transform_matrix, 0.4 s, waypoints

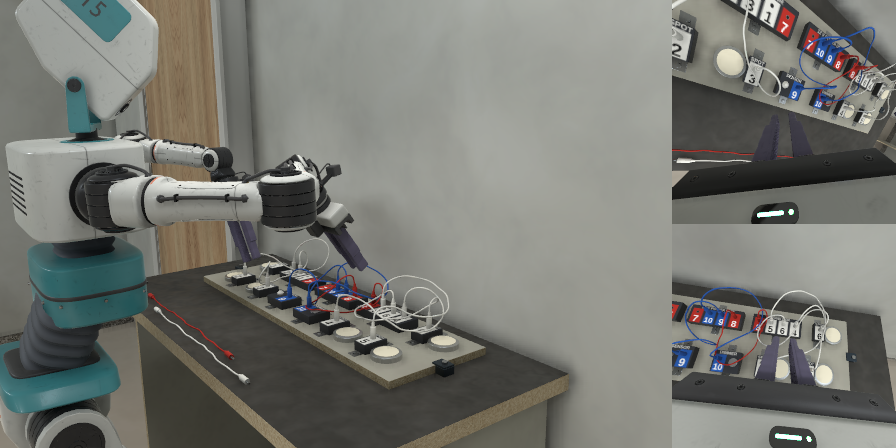R 554 -234 180, 58 -1 -82, 0 -100 2, 18. L 453 83 148, 12 -36 -92, 48 -79 37, 19. Base. Camera -234 -1322 554, 55 81 -21, 82 -56 -3
right matrix: 0.816 -0.002 0.578 0.554 0.007 -1.000 -0.014 -0.234 0.578 0.016 -0.816 0.180; gripper: 0.018
left matrix: 0.869 0.480 0.123 0.453 0.489 -0.794 -0.361 0.083 -0.076 0.373 -0.925 0.148; gripper: 0.019
base: 0.000 0.000 0.000

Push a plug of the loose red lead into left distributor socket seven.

right matrix: 0.816 -0.002 0.577 0.554 0.007 -1.000 -0.014 -0.235 0.577 0.016 -0.816 0.180
left matrix: 0.645 0.764 -0.009 0.384 0.642 -0.549 -0.536 -0.003 -0.414 0.340 -0.844 0.137
